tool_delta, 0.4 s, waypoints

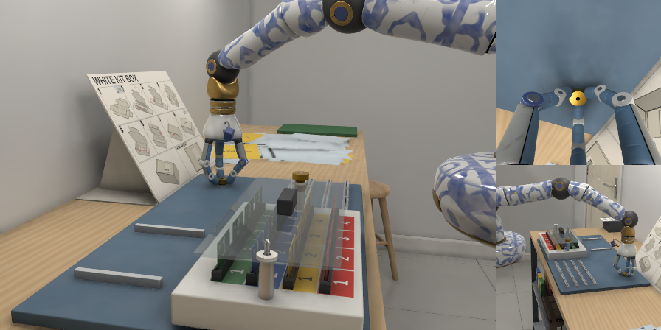R -56 266 1077, -1 100 0, -95 -1 31, 22, tips 0 -19 146, 16 10 145, -16 9 145. Base. Camera 298, 0 21 98, 100 -2 0

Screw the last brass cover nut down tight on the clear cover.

R501500490500500500485t500510496i488493494m512493494 B500500500
